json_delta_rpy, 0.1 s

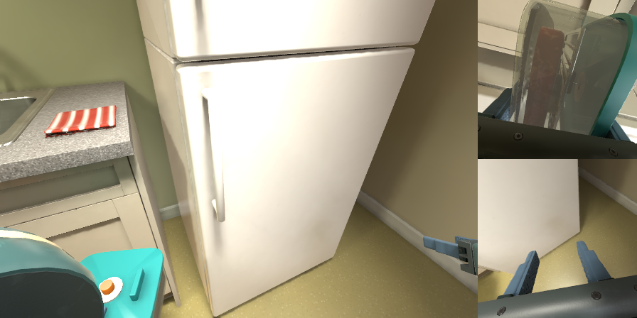R 535 -194 785, 66 39 -65, 49 -87 -3, 55. L 154 375 613, 83 55 -4, 3 3 100, 87. Base. Head 27 33. Camera 109 42 1156, 74 39 -55, 46 -89 0

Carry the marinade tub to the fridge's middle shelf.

{"right": {"position": {"x": -0.3, "y": -0.1, "z": -9.5}}, "left": {"position": {"x": -0.1, "y": 0.0, "z": -9.3}, "grip": 0.74}}
